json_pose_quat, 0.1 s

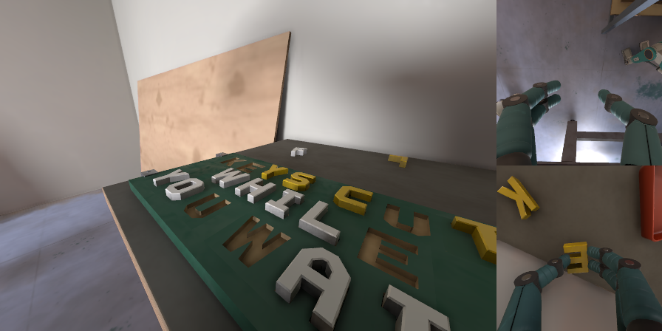R 539 -480 55, 0 0 -100, -16 99 0, 23, tips 0 -21 145, 12 18 147, -12 19 147. L 251 636 153, 0 0 -100, -43 -90 0, 56, tips 0 37 145, 12 -35 147, -12 -36 146. Base. Camera 183 31 130, 88 32 -34, 34 -94 0
{"right": {"position": [0.539, -0.480, 0.055], "rotation": [0.002, 0.081, -0.997, 0.000], "gripper": 0.023, "thumb": [0.000, -0.021, 0.145], "index": [0.012, 0.018, 0.147], "middle": [-0.012, 0.019, 0.147]}, "left": {"position": [0.251, 0.636, 0.153], "rotation": [0.002, -0.975, 0.221, -0.001], "gripper": 0.056, "thumb": [0.000, 0.037, 0.145], "index": [0.012, -0.035, 0.147], "middle": [-0.012, -0.036, 0.146]}, "base": [0.000, 0.000, 0.000]}

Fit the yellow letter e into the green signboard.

{"right": {"position": [0.533, -0.435, 0.077], "rotation": [0.002, 0.060, -0.998, 0.000], "gripper": 0.008, "thumb": [0.000, -0.008, 0.141], "index": [0.012, 0.006, 0.143], "middle": [-0.012, 0.010, 0.144]}, "left": {"position": [0.252, 0.637, 0.153], "index": [0.012, -0.036, 0.147]}}
